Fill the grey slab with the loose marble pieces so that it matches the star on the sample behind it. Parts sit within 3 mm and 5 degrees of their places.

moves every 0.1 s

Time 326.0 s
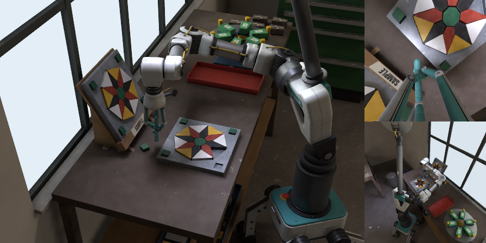C538 R471775588501600501495501400025t500481711i520496710m487486702e504719672

Rt500384494i595559510m398575526
R502499499t500465489i538530491m452540491
Ri511514496m485516493
Rt500505500i499507497m500505496
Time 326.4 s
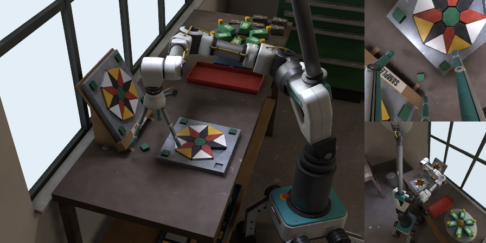C538 R472775588501600501495501400175t500400698i584545704m415551702e504719672

Rt500512501i491498498m509495498
Rt500513501i492497497m509494498
Rt500512500i496499497
Rt500512500i497499498m505496499
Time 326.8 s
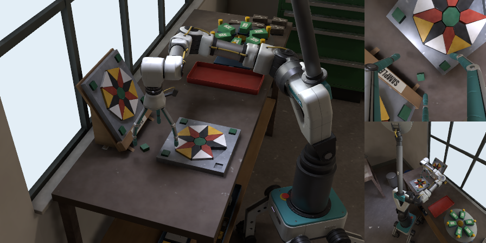C538 R472775588501600501495501400155t500418699i573541702m426544700e504719672

Rt500512500i495498499m507495500
Rt500513500i494497499m507495499
Rt500513500i493497499m508495499
Rt500513500i493497499m508495499
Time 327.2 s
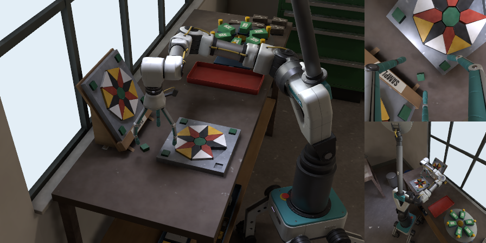C538 R472775588501600501495501400129t500435699i565537700m437537699e504719672

Rt500513500i492496499m510494500
Rt500513500i491495499m511493500
Rt500513500i490495499m511493500
Rt500512500i489494500m511494500
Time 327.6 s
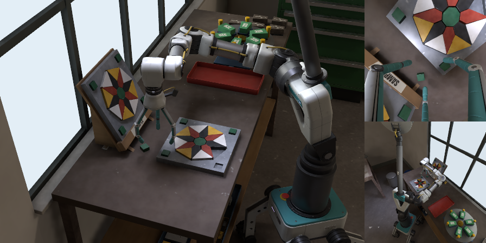C538 R472775588501600501495501400097t500453699i553530699m451528699e504719672

Rt500512500i489494500m511494500
Rt500512500i489494500m511494500
Rt500511500i489494500m511494500
Rt500504500i490494500m510494500
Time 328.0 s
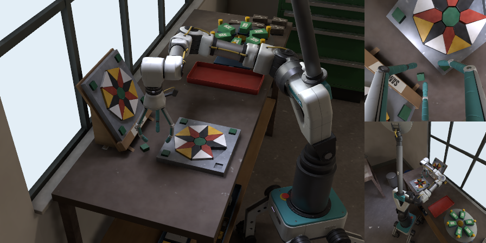C538 R472775588501600501495501400065t500468699i538522699m465520699e504719672

Rt500503500i490494500m510494500
Ri490494500m504498500
Ri496498500m504498500
Ri496498500
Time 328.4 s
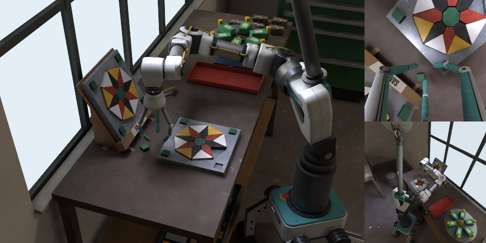C538 R472775588501600501495501400051t500470699i529517699m472516699e504719672

Rt500503500i497498500m504498500
Rt500507498i492495498m508495498
Rt500499500i500500501m500499500
Rt500496501i501501501m498501501
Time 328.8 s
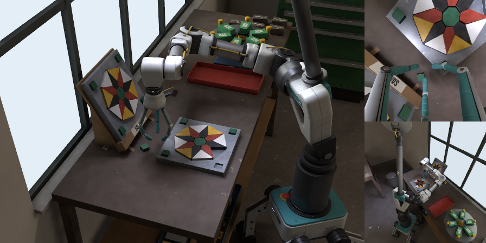C538 R472775588501600501495501400043t500472699i525514699m476513699e504719672

hold
hold
R495499499
R489499499
R480500499500497500500
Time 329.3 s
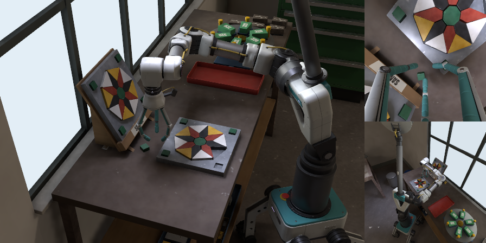C538 R470775588501600501495501400047t500470700i525515700m474515700e504719671

R475501498499493501500
R475504498499491501500
R479508498499491501500
R487512499500492501500
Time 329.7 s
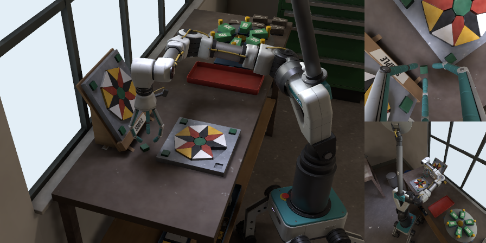C538 R462776588501600500503500400047t500470700i525515700m474515700e503721668

R493515499500493501500
R498511499500495501500
hold
R501502499
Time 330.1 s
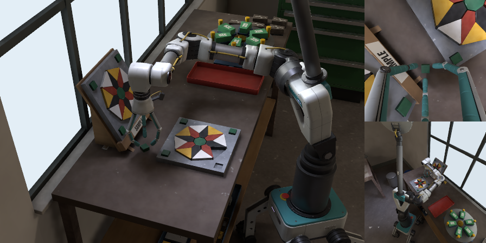C538 R460780587500600500509500400047t500470700i525515700m474515700e503724668

hold
hold
hold
R501500499
R501502499
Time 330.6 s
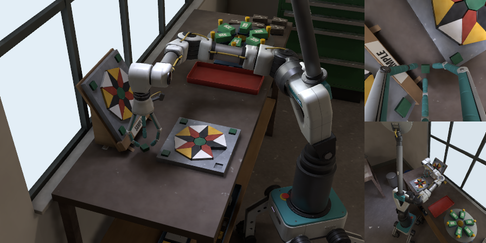C538 R460780587500600500509500400047t500470700i525515700m474515700e503724668

R501505499
R502508500
R502510500
R502511500e499505501
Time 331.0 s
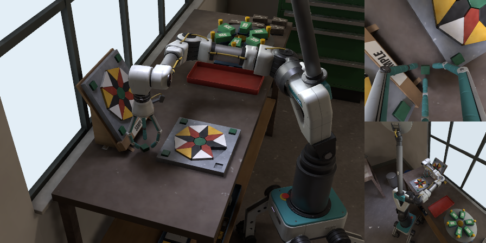C538 R460783587500600500509500400047t500470700i525515700m474515700e502725668

R501510499
R501508499
hold
hold
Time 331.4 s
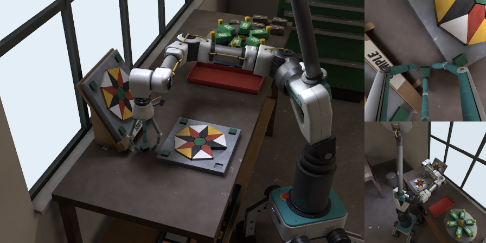C538 R460786587500600500509500400047t500470700i525515700m474515700e502726669

hold
Rt500503500i498498500m503498500
Rt500505500i496497500m505497500
Rt500505500i496497500m505497500
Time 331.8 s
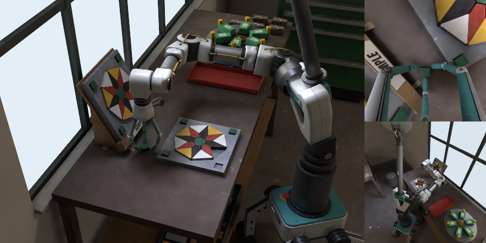C538 R460786587500600500509500400039t500474700i523513700m478512700e502726669

Rt500505500i495498500m505497500
Rt500505500i495498500m505497500
Rt500505500i495497500m505497500
Rt500505500i496497500m501500500
Rt500504499i495497498m505497498
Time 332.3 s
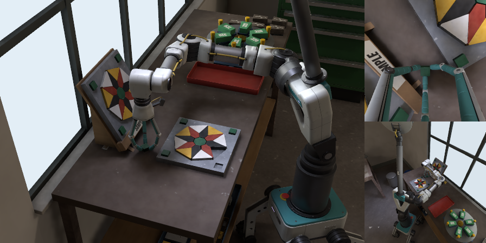C538 R460786587500600500509500400029t500479700i518511700m482510700e502726669

Rt500506498i492495497m509495497
hold
hold
R501492499
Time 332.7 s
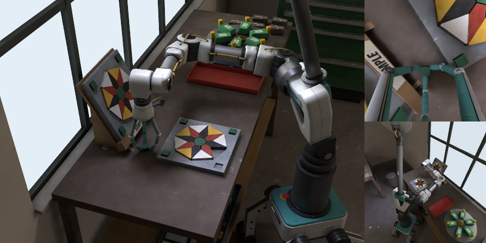C538 R460786587500600500509500400027t500480699i518511700m484509700e502726669

R503484499500499500500i492494497
R510475496500497500500
R520470491500494500500t500506498
R536472483500490500500
